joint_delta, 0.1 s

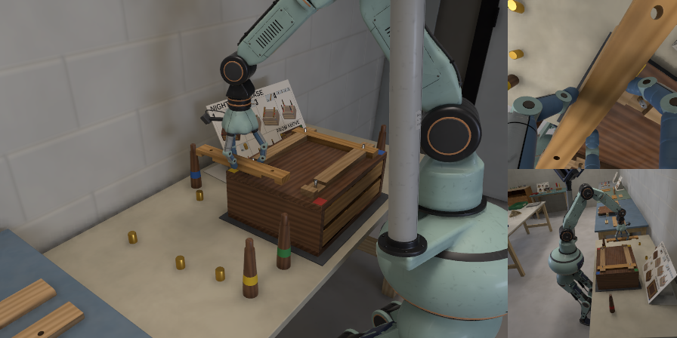R joints -33 23 106 -7 44 109, 388 256 226, 0 1 -100, 31 -95 0, 66, tips 0 -26 148, 43 23 147, -42 24 147. Torso joints 255. Base. Camera -499 819 752, 73 -50 -47, -57 -82 -1

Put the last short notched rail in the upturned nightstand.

R531445588501468472485t500524489i489481497m511480496
